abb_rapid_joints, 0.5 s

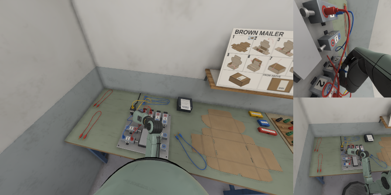R joints 0 -4 128 33 -75 -95, 566 98 75, 75 -10 -65, 13 99 -1, 0, tips 21 42 129, 25 67 132, 8 54 76, -13 51 68. Torso joints 634. Base. Head 7 46. Camera 109 9 756, 69 8 -72, 11 -99 0
MoveAbsJ [0.5,-4.2,128.3,32.7,-74.9,-94.6], vmax, fine, tool0;
g_MoveTo 0.0;
Set_thumb [21.3,42.2,128.8];
Set_index [24.7,66.9,132.3];
Set_middle [8.3,53.7,76.3];
Set_ring [-13.3,51.3,67.6];
Set_torso [633.9];
Set_base [0.0,0.0,0.0];
Set_head [6.6,45.9];

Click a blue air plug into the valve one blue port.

MoveAbsJ [0.7,-4.8,128.2,32.8,-74.6,-95.1], vmax, fine, tool0;
Set_thumb [25.7,66.7,113.7];
Set_index [30.0,41.3,113.5];
Set_middle [8.2,53.7,76.1];
Set_ring [-13.3,51.3,68.2];
